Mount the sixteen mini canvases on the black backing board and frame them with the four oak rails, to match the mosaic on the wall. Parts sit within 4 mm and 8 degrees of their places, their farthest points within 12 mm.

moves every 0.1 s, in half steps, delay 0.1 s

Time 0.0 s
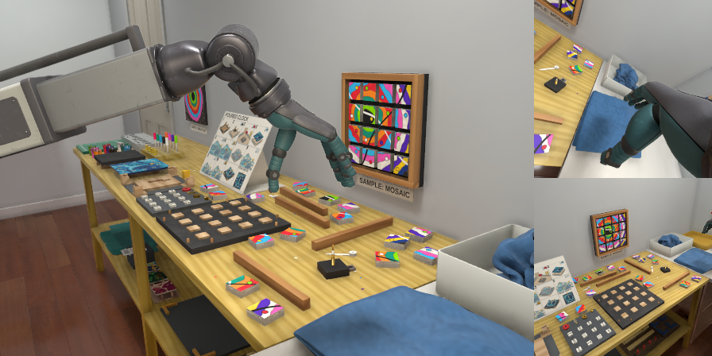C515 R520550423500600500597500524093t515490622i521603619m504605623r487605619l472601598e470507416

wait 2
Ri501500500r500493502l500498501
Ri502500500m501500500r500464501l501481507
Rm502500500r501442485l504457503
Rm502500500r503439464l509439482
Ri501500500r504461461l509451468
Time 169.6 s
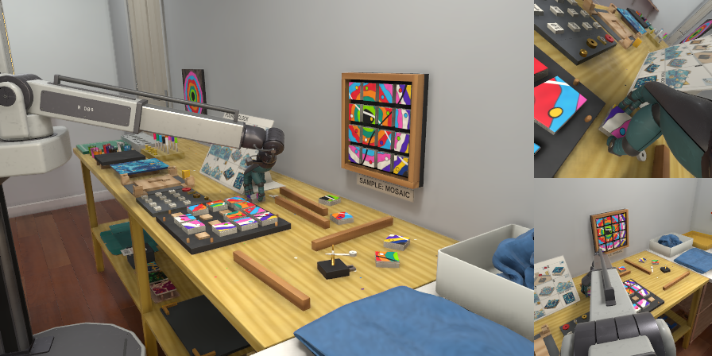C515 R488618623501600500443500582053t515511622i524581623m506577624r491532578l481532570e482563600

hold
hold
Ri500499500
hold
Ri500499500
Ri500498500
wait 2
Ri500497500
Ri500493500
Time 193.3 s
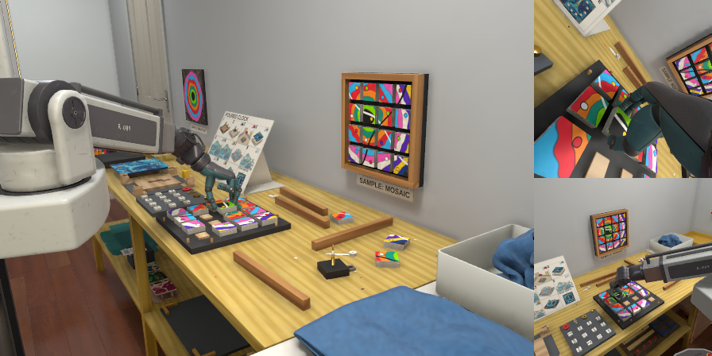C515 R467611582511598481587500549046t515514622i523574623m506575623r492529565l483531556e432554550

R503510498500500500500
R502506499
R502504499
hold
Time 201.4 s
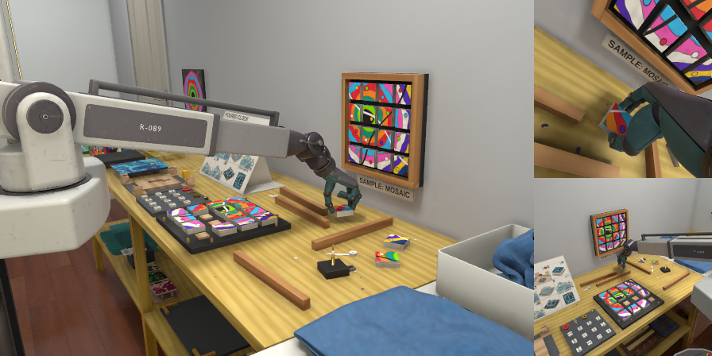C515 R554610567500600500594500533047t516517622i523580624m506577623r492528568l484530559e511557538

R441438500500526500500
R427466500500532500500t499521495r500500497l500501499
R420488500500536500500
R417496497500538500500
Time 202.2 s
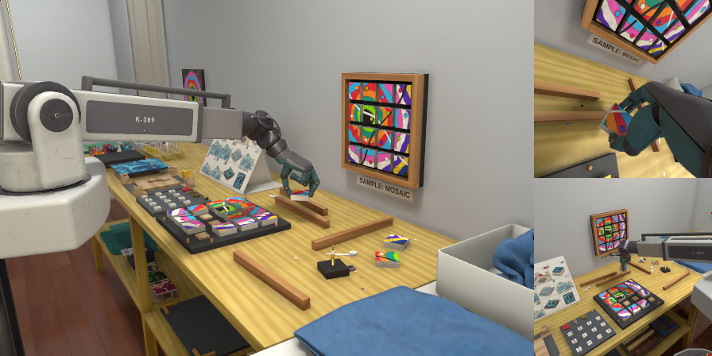C515 R522599566501600500599499486047t515517622i523580624m506578623r492528565l483531556e480546546

R409502488500538503500
R409502488500536503500
R409502486498536501500
R408502484498536501500
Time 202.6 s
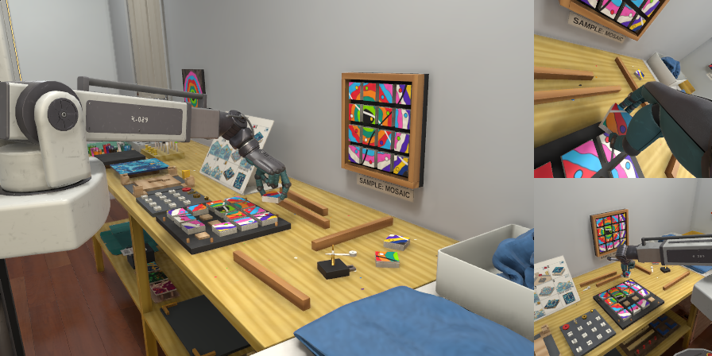C515 R503599564501600500591499459047t515517622i523580624m506578623r492529564l483531556e464545550

R405502484500538503500
R404502482500538503500
R404502482500536503500
R406504481500536503500
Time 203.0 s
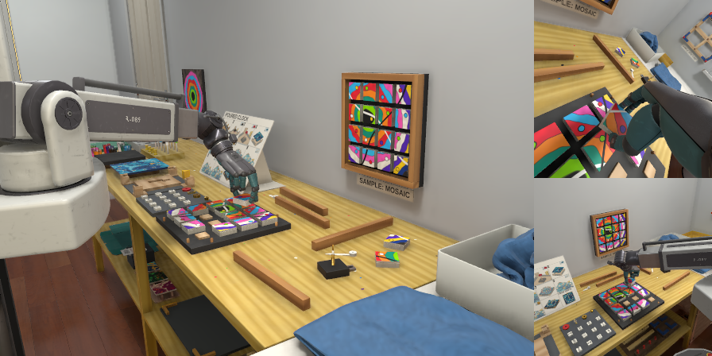C515 R479599560502600500575499434047t515517622i523580624m506578623r492529564l483531556e445545552

R411514482500534503500
R421528482497532502500
R448538488498522501500
R475542493500510503500
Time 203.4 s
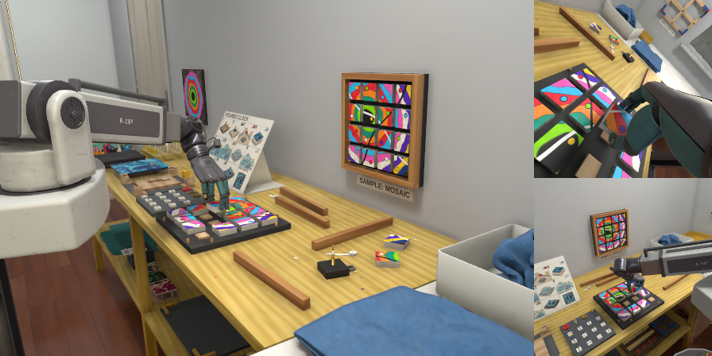C515 R463604556502600499559498419047t515517622i523580624m506578623r492529564l483531556e435549553

R492528496
R499512498
hold
hold
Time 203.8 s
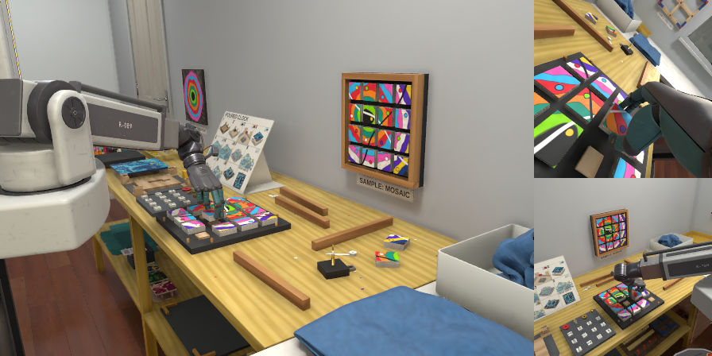C515 R462608556501600499558499418047t515517622i523580624m506578623r492529564l483531556e435552553

R503508500498502501500
R503518500498504501500
R502518499
R502514499500502500500
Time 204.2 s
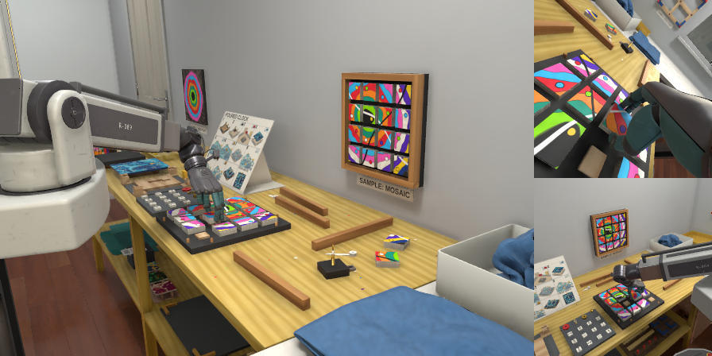C515 R462611556500600498556499417047t515517622i523580624m506578623r492529564l483531556e435555554

R502512499
R502510499
R502508499
hold
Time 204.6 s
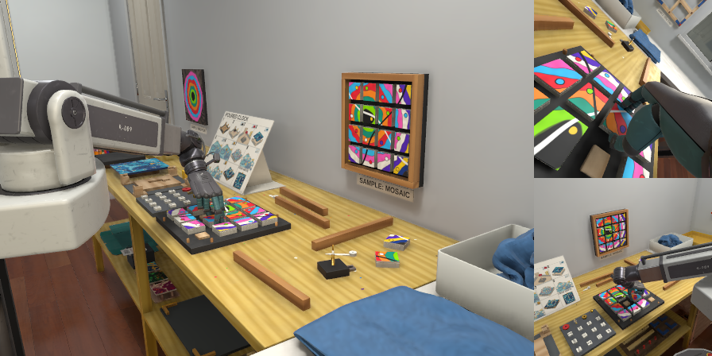C515 R462613556500600498556498417047t515517622i523580624m506578623r492529564l483531556e435556555

R502502499
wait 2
Rt500516497i500497500m500486496
Rt500505499i500499500m500495499
R502498499t500499500i500501500m500501500r500500501
Rr500500501
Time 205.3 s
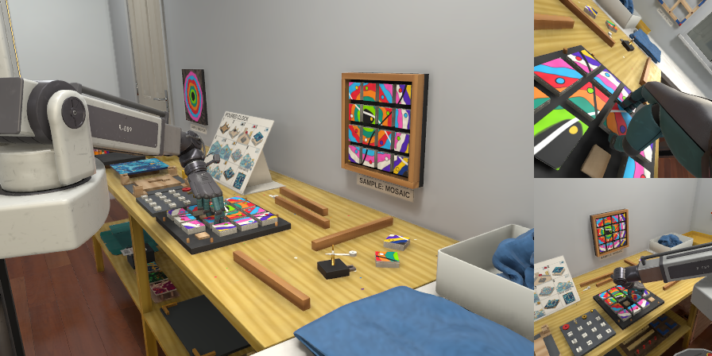C515 R462613556500600498556498417048t516516622i523580624m507578623r492529564l483531556e435557555

R503496498t500499500i500501500m500501500r500500499
R503490498i500501500m500501500r500500499
R502478499t500497500i500504500m500503500
R503472498t499491500i500510499m500508500r500500503l500500504
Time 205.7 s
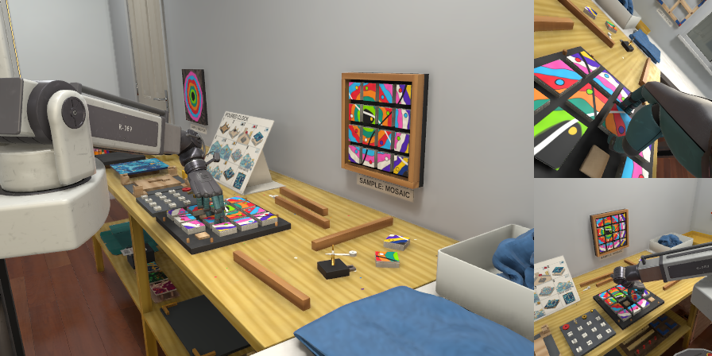C515 R462612556500600498556498417051t516515622i523581624m506580624r492529565l483531557e435556554

R511476485496500498500i500510499m500509500r499501506
R520484469492500496500t499495500m500506499l499500507
R526494460490500492500t500499500l500501509
R526504460491500491500r500501503
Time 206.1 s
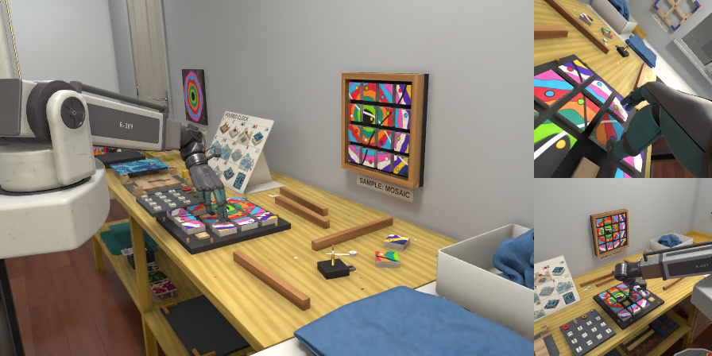C515 R465607551504600494556493417069t515506622i524592622m507588623r492530571l482531563e437553551

R516510474i500499500r500501503l500501504
R508514490497500500500r500501503l500501502
R502518499i500498500r500501503l500501502
R502520499i500498500r500501503l500501502
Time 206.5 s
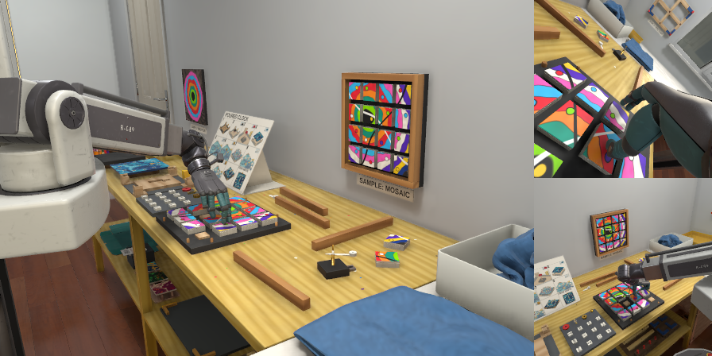C515 R467610548505599491555490417068t515507622i523590622m507589623r492531575l482532568e438556550

R502522499
R502528499l500500503
hold
Rl500500501
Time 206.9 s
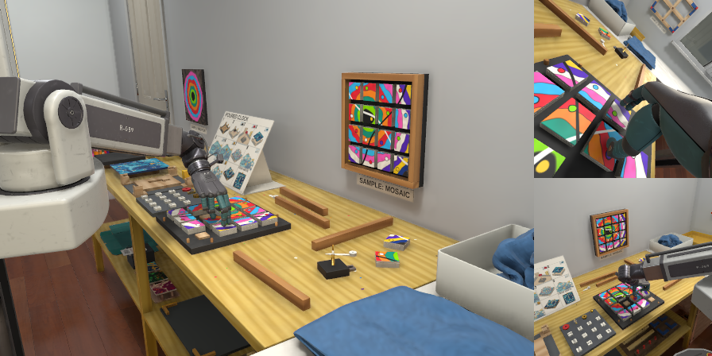C515 R466610548504600494556493417064t516509621i523589622m507589623r492532578l482532570e438556549

Rt499496502
Rl501500500
R505520497t499494502i500501500m500501500
R505494497t499491502i500502500m500503500
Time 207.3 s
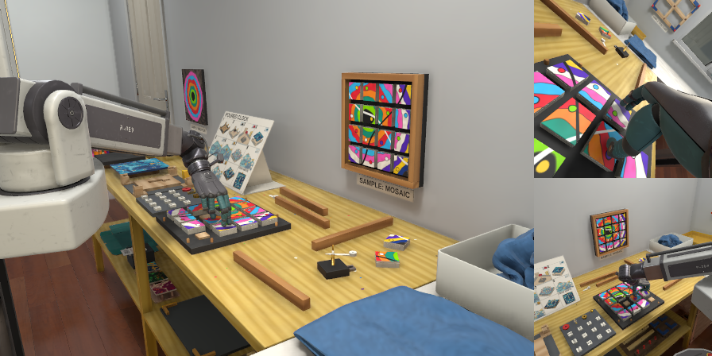C515 R467610548504600495556494417065t515508621i523589622m507589623r492532578l482532570e438556548

R512466496t499491502
R544448489495496496500t500495500
R578450479499492498500t501501499
R599470474500488500500t501503499
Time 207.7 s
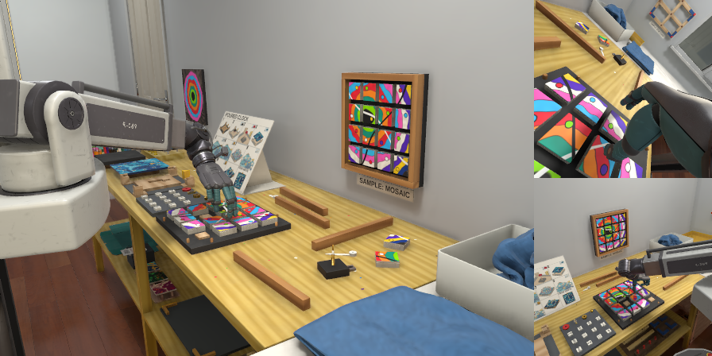C515 R473603546505600493557491418076t514500623i523591622m507591623r492532578l482532570e441551548

R608490473500488500500t500503499
R611498473503488500500
R612500472503488500500t500501500
R611500471502488499500
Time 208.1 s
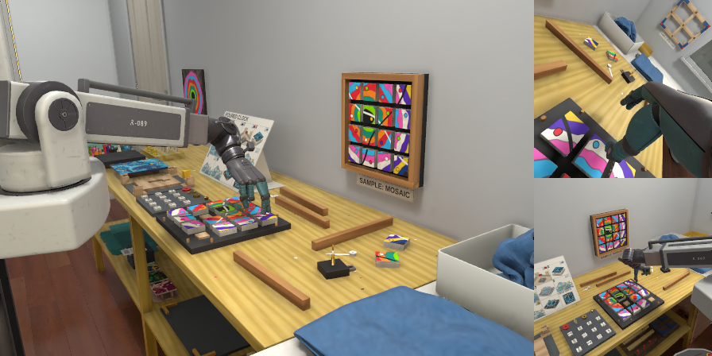C515 R496601541504600494564493424072t515504622i523591622m507591623r492532578l482532570e458548542

R611500471502488499500
R612500472503488500500
R612500472503488500500
R614500471503488500500
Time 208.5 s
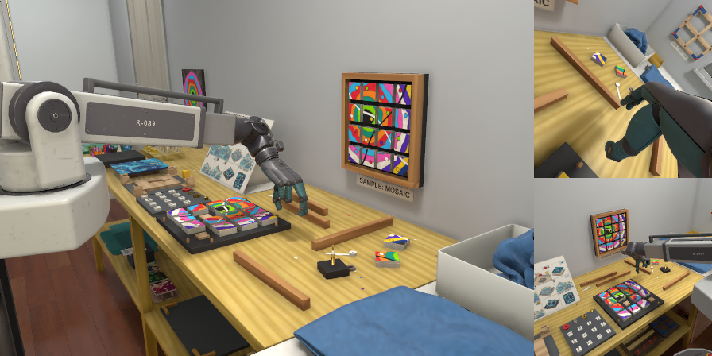C515 R522601535503600496571495430072t515504622i523591622m507591623r492532578l482532570e482548535

R612500472503488500500
R612500472503488500500
R612500472503488500500
R612500472503488500500
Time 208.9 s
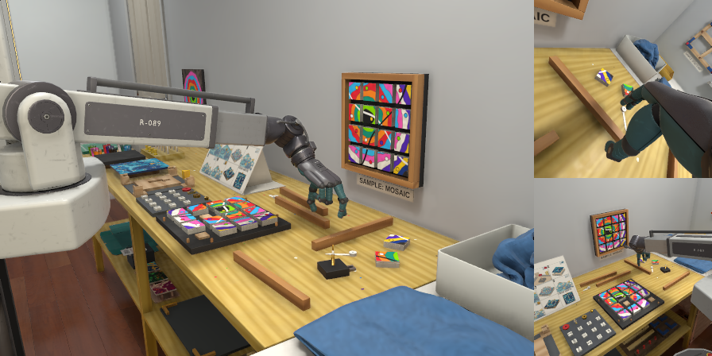C515 R543601530501600497577497436072t515504622i523591622m507591623r492532578l482532570e497547531

R612500472503488500500
R612500472502488499500
R611504471502488499500
R602518472503490500500
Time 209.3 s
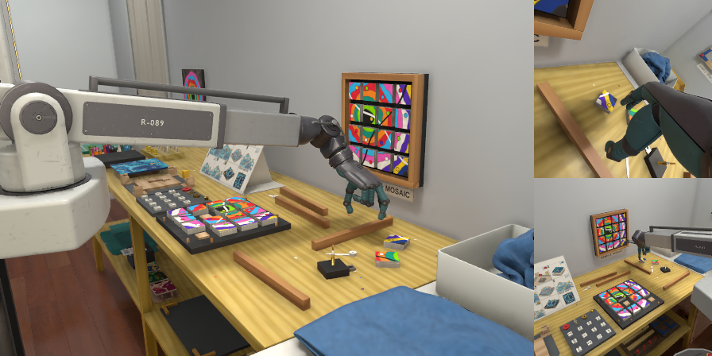C515 R567601524500600498582499443072t515504622i523591622m507591623r492532578l482532570e518547525

R589532477503492500500
R560542485502494499500
R531542493502496499500
R512526496
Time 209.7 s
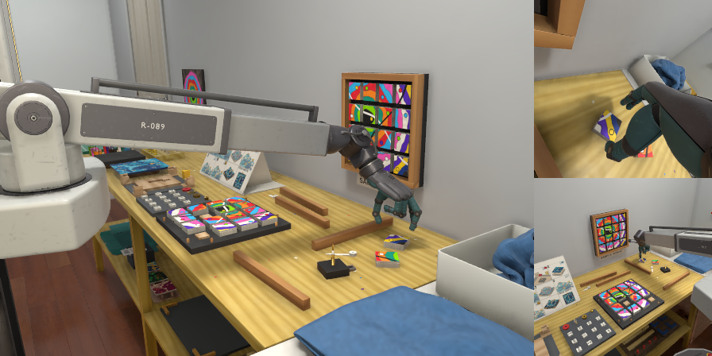C515 R583608520499600499585500447072t515504622i523591622m507591623r492532578l482532570e535553520

R503508498
hold
hold
R500512497500504500500t500501500i500495500m500498500
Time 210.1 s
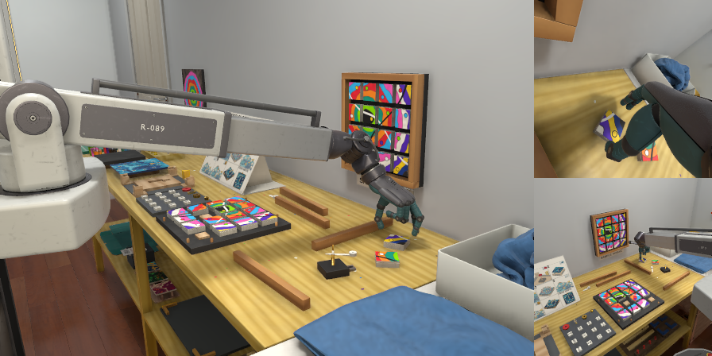C515 R584610520500600500585500448072t515504622i523591622m507591623r492532578l482532570e536556520

R499524496500508500500t500505500i500492500m500495500
R499530498i500492500m500495500
R499528498t500504500i500493500m500495500
R500520497t500503500i500492500m500495500
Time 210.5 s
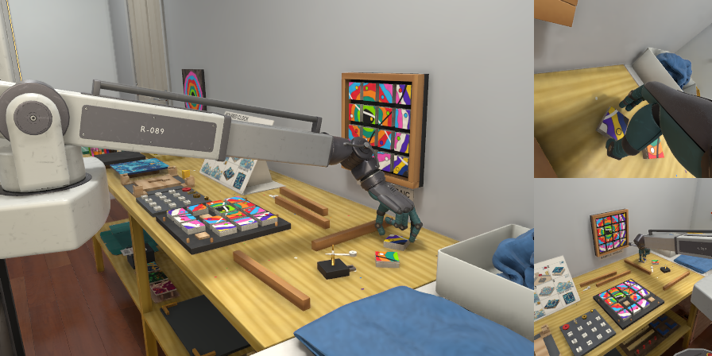C515 R583615520500600500583500445062t515508622i523583623m507587623r492532578l482532570e536559520

R502514499m500495500
R502508499t500503500i500494500m500495500
Rt500504500i500495500m500495500
Rt500505500m500495500
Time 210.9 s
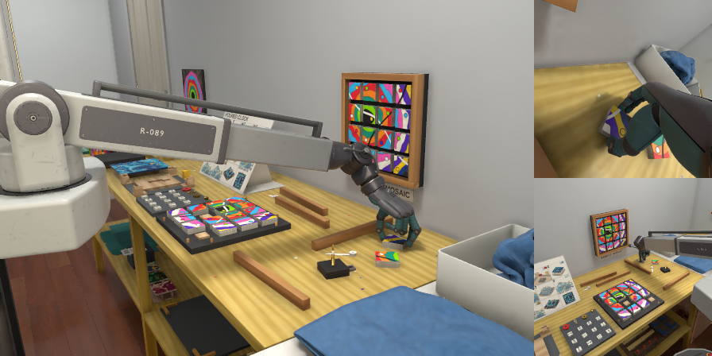C515 R583618520500600500583500445052t515511622i523575623m506581623r492532578l482532570e536562521

Rt500499500i500502500m500495500
Rm500495500
Ri500501500m500495500
Rt500508499i500498500m500499500
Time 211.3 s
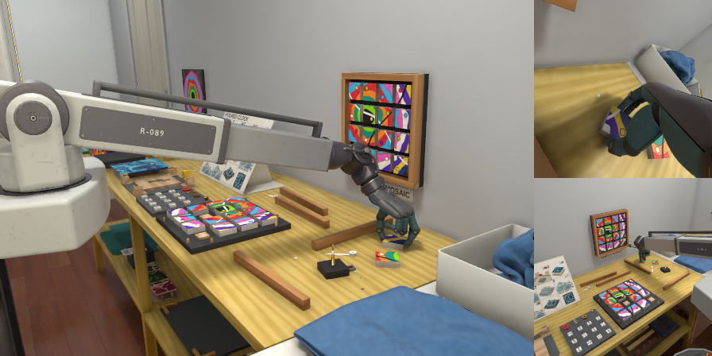C515 R583618520500600500583500445051t515510622i524577623m506576623r492532578l482532570e536562520

Rt501518498i499493500m500496499r500499497l501500498
Rt501527495i499489499m499491497r500499496l501499496
Rt501525494i499488498m499487496r500499496l502499496
Rt501525494i499485498m499485496r500499496l502499496
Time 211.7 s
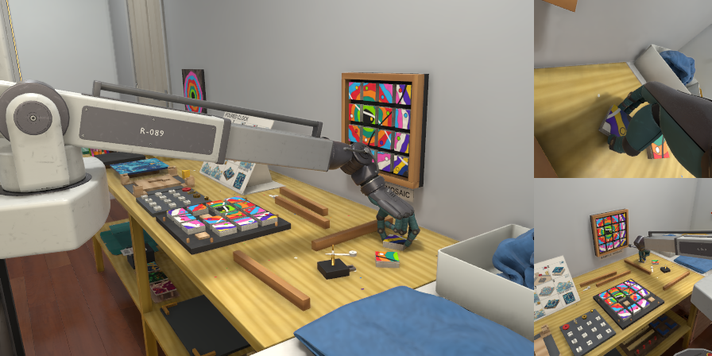C515 R583618520500600500583500445046t515515622i523576623m506576623r492531575l483531567e536562520

R502498499m500485496r500499496l502500496
R499474498r500499496l501499496
R496444501t502526494r500499496l501499496
R475424506500504500500i499487498r500499496l500499496
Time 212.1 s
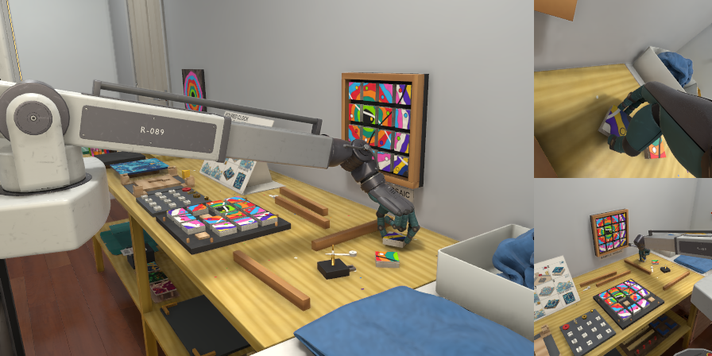C515 R583612520500600500583500445046t515514622i524575623m506575623r492530571l484530562e536557520

R449420511500508500500r500499496
R422442518500512500500r500499496
R404470524500514500500r500499496l501501498
R395490525500514500500
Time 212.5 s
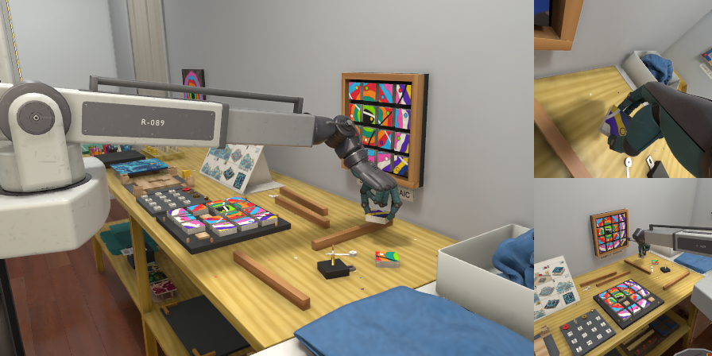C515 R570600523500600500579500439046t515514622i524575623m507575623r492528567l483530559e527548523

R392498524501516502500
R392502524500516503500r499501498l500501500
R391502526500516503500
R391500526501516502500
